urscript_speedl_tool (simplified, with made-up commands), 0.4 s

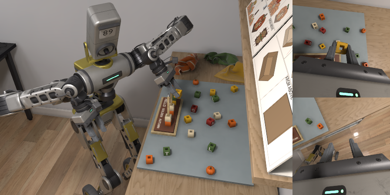R -207 753 809, 34 93 -14, -40 1 -92, 47. L 115 769 1084, 59 76 -27, -41 -1 -91, 29. Base. Camera 1027, -2 59 81, 100 4 0

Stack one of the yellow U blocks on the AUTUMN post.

right: speedl(in_tool([0.000, 0.000, 0.000, 0.00, 0.00, 0.00]), a=5)
right: rq_move(146)
left: speedl(in_tool([-0.085, -0.046, -0.079, 0.28, 0.00, -0.33]), a=5)
left: rq_move(255)
set_base([0.000, 0.000, 0.000])
